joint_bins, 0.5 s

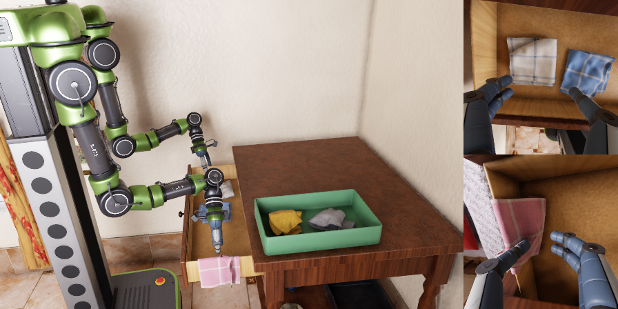R joints -20 0 88 -47 -107 -72, 427 -202 708, -1 -17 -98, 8 98 -17, 31, tips 0 -25 145, 12 24 146, -12 24 146. L joints 23 -5 104 42 -106 67, 443 285 762, 21 -2 -98, -8 -100 0, 90, tips 0 54 146, 12 -53 147, -12 -52 147. Torso joints 601. Base. Camera 363 -1187 1542, 12 89 -43, 99 -16 -5

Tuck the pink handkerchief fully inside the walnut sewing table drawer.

126 127 143 125 117 118 93 128 123 128 128 133 128 128 133 128 128 128 128 128 128 128 181 128 128 128 128 128 128 128 128 128 128 128 128 128
